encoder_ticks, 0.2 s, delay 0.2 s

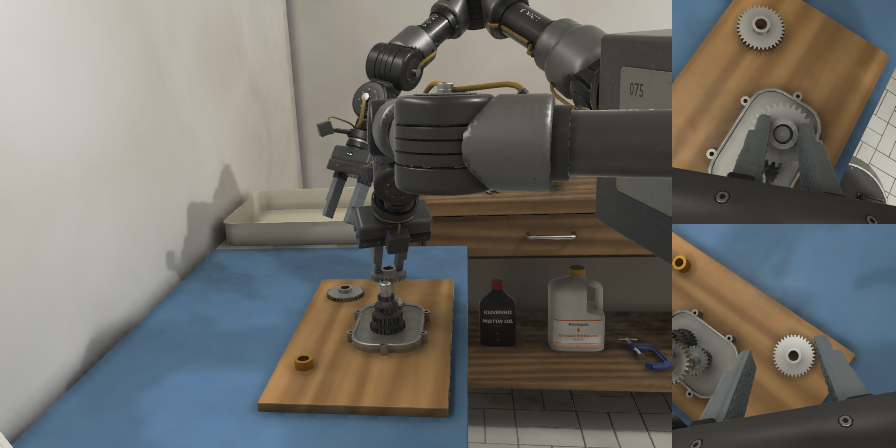R joints -30 120 11 120 -29 4 -73, 497 -413 173, 42 27 -87, 53 -85 0, 54. L joints 92 -18 -95 79 -54 -3 -80, 435 -265 123, 4 -52 -85, -100 -7 0, 25. Torso joints 692. Camera 572 786 511, -5 -96 -28, -99 8 -8
1712,3418,2174,3417,1718,2097,1216,54,3093,1847,971,2942,1429,2014,1141,25,692

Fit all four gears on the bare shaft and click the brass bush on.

1711,3419,2175,3417,1718,2097,1216,54,3054,1846,939,2927,1458,1993,1116,0,692
